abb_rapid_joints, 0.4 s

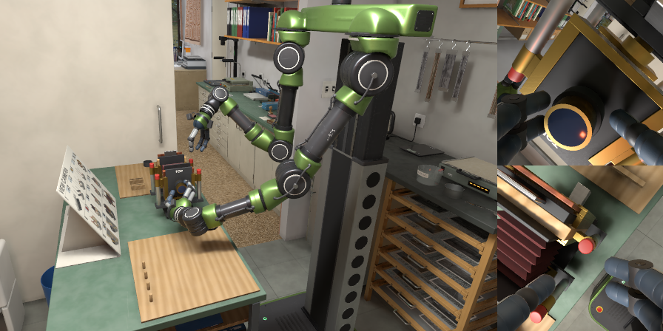R joints 33 -5 137 46 -99 125, 433 -330 1112, 26 0 -97, -74 -64 -20, 42, tips 0 -30 145, 12 29 146, -12 29 147. L joints -21 22 46 94 -49 -165, 536 -184 1004, -24 -95 21, 78 -31 -54, 50, tips 0 34 145, 12 -33 146, -12 -33 146. Torso joints 747. Base. Camera 780 1023 1605, -37 -85 -38, -92 38 4
T_ROB_R: MoveAbsJ [32.5,-4.8,137.1,45.8,-98.9,125.5], vmax, fine, tool0;
T_ROB_R: g_MoveTo 41.8;
T_ROB_R: Set_thumb [0.0,-29.9,145.1];
T_ROB_R: Set_index [11.5,28.9,146.4];
T_ROB_R: Set_middle [-11.5,29.1,146.6];
T_ROB_L: MoveAbsJ [-20.6,22.4,46.1,94.2,-49.4,-165.2], vmax, fine, tool0;
T_ROB_L: g_MoveTo 50.1;
T_ROB_L: Set_thumb [0.0,33.9,145.2];
T_ROB_L: Set_index [11.5,-33.2,146.5];
T_ROB_L: Set_middle [-11.5,-33.3,146.4];
Set_torso [746.9];
Set_base [0.0,0.0,0.0];

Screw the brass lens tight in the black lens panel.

T_ROB_R: g_MoveTo 41.5;
T_ROB_R: Set_thumb [0.0,-29.3,145.1];
T_ROB_R: Set_index [11.5,28.4,146.4];
T_ROB_R: Set_middle [-11.5,29.4,146.7];
T_ROB_L: MoveAbsJ [-20.8,21.8,46.6,80.8,-57.1,-123.1], vmax, fine, tool0;
T_ROB_L: g_MoveTo 50.4;
T_ROB_L: Set_thumb [0.0,33.6,145.3];
T_ROB_L: Set_index [11.5,-32.7,146.5];
T_ROB_L: Set_middle [-11.5,-34.1,146.4];
Set_base [0.0,0.1,0.0];
